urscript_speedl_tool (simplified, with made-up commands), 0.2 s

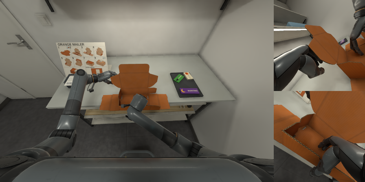R -4 602 331, 0 100 -8, -1 8 100, 80, tips 17 -1 124, 28 95 125, 6 96 124, -17 95 121. L -164 511 497, 55 79 26, -71 61 -34, 14, tips 17 -31 124, 25 -62 124, 6 -62 124, -14 -63 121. Base. Head 0 52. Camera 1445, 0 79 62, 100 0 0

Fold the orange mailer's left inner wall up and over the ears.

right: speedl(in_tool([0.000, 0.000, 0.000, 0.00, 0.00, 0.00]), a=5)
right: rq_move(51)
right: set_thumb([0.000, 0.000, 0.000])
right: set_index([0.000, 0.000, -0.005])
right: set_middle([0.000, -0.005, 0.008])
right: set_ring([0.000, 0.000, 0.000])
left: speedl(in_tool([0.096, 0.020, -0.045, 0.00, 0.00, 0.00]), a=5)
left: rq_move(216)
left: set_thumb([0.000, 0.000, 0.000])
left: set_index([0.000, 0.000, 0.000])
left: set_middle([0.000, 0.000, 0.000])
left: set_ring([0.000, 0.000, 0.000])
set_base([0.000, 0.000, 0.00])
set_head([0.00, 0.00])
